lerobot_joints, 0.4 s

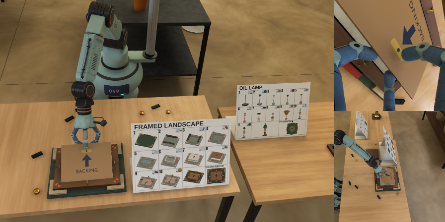R joints 17 31 93 26 22 21, 614 -162 91, 47 -1 -88, 45 -86 25, 39, tips 0 -27 133, 24 14 133, -24 13 133. Torso joints 266. Base. Camera 1634 -71 1221, -72 18 -67, 17 98 8
{"j1.pos": 17.3, "j2.pos": 31.3, "j3.pos": 93.0, "j4.pos": 25.9, "j5.pos": 22.5, "j6.pos": 20.9, "grip.pos": 27, "thumb_x.pos": 0.0, "thumb_y.pos": -27.4, "thumb_z.pos": 132.9, "index_x.pos": 23.9, "index_y.pos": 14.0, "index_z.pos": 132.6, "middle_x.pos": -23.8, "middle_y.pos": 13.3, "middle_z.pos": 132.5, "t1.pos": 266.3, "forward.pos": 0.0, "left.pos": 0.0, "turn_left.pos": 0.0}

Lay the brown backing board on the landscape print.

{"j1.pos": 17.4, "j2.pos": 33.8, "j3.pos": 95.7, "j4.pos": 32.7, "j5.pos": 18.0, "j6.pos": 13.5, "grip.pos": 27, "thumb_x.pos": 0.0, "thumb_y.pos": -27.4, "thumb_z.pos": 133.0, "index_x.pos": 23.8, "index_y.pos": 14.0, "index_z.pos": 132.6, "middle_x.pos": -23.3, "middle_y.pos": 13.1, "middle_z.pos": 132.5, "t1.pos": 266.3, "forward.pos": 0.1, "left.pos": -0.1, "turn_left.pos": 0.0}
